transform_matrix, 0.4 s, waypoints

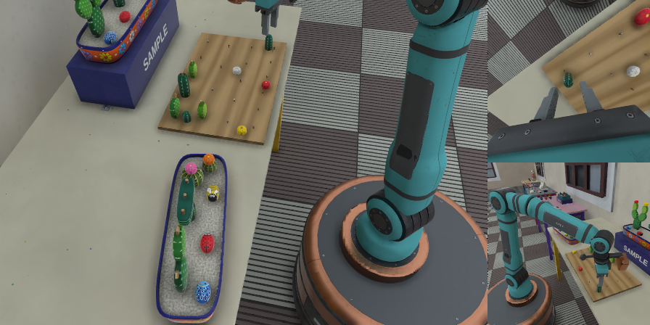R 496 -475 853, 0 1 -100, 37 93 1, 43. Camera 376 655 1583, 11 -62 -78, -98 -18 0
matrix: -0.929 0.370 -0.002 0.496 0.370 0.929 0.013 -0.475 0.007 0.011 -1.000 0.853; gripper: 0.043

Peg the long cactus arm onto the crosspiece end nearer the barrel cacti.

matrix: -0.932 0.363 -0.003 0.496 0.363 0.932 0.011 -0.477 0.006 0.009 -1.000 0.844
